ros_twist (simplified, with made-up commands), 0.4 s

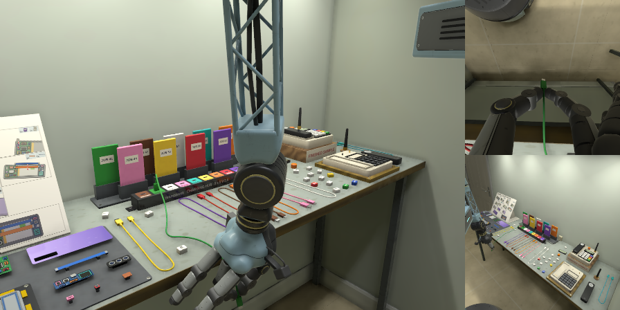R 184 524 768, 23 10 -97, -50 86 -3, 0, tips 0 -11 176, 30 126 155, 0 13 178, -30 126 155. Base. Camera -398 589 1231, 95 -9 -29, -9 -100 0

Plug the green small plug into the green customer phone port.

twist: {linear: {x: -0.007, y: -0.007, z: 0.268}, angular: {x: 0.03, y: 0.00, z: 0.05}}
gripper: {position: 0.000}
thumb: {thumb_x: 0.000, thumb_y: 0.000, thumb_z: 0.000}
index: {index_x: 0.000, index_y: 0.000, index_z: 0.000}
middle: {middle_x: 0.000, middle_y: 0.000, middle_z: 0.000}
ring: {ring_x: 0.000, ring_y: 0.000, ring_z: 0.000}
cmd_vel: {linear: {x: 0.000, y: 0.000}, angular: {z: 0.000}}
